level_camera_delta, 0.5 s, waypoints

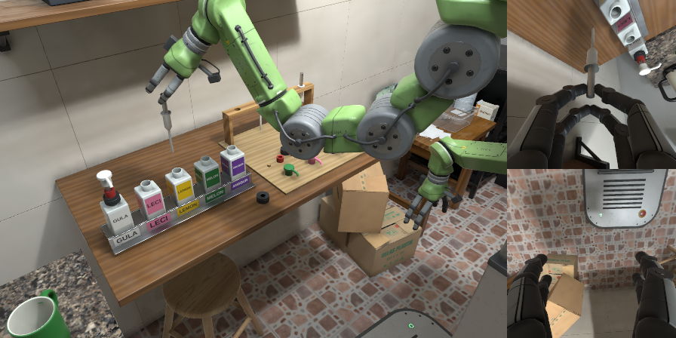R 552 871 928, 0 100 0, -85 0 -53, 126, tips 18 -74 147, 18 74 147, -18 74 147, -18 -74 147. L -238 352 815, -67 74 8, -12 0 -99, 6, tips 18 9 146, 18 -13 146, -18 -7 146, -18 3 146. Base. Camera 1584, -2 58 81, 100 3 0

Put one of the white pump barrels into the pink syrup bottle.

R500500500 L446511397500482500494t500485492i500522489m500522488r500477487 B500500500
